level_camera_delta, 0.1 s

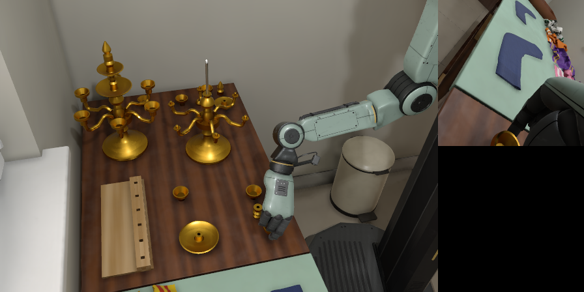R 151 962 718, -21 98 -1, -4 -1 -100, 26, tips 20 23 148, 20 86 150, 8 52 82, -13 49 73. Base. Camera 1009, 0 68 74, 100 0 0

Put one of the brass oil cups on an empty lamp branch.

R492472511500506502485t501508499i501492498m500500497r500500498
